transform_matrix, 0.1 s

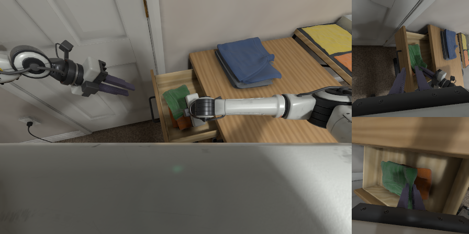R 460 -58 737, 43 14 -89, -85 -26 -46, 11. L 462 187 914, 31 -55 -77, 18 -77 62, 31. Base. Head 0 63. Camera 133 0 1324, 45 0 -89, 0 -100 0
right matrix: 0.298 -0.850 0.434 0.460 -0.955 -0.265 0.136 -0.058 -0.001 -0.455 -0.890 0.737; gripper: 0.011
left matrix: 0.934 0.183 0.308 0.462 0.332 -0.765 -0.552 0.187 0.135 0.617 -0.775 0.914; gripper: 0.031
base: 0.000 0.000 0.000
head: -0.001 1.099

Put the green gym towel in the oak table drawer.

right matrix: 0.300 -0.849 0.434 0.458 -0.954 -0.267 0.137 -0.058 -0.001 -0.455 -0.890 0.735; gripper: 0.007
left matrix: 0.933 0.183 0.309 0.462 0.332 -0.765 -0.552 0.188 0.135 0.617 -0.775 0.914
head: -0.001 1.098
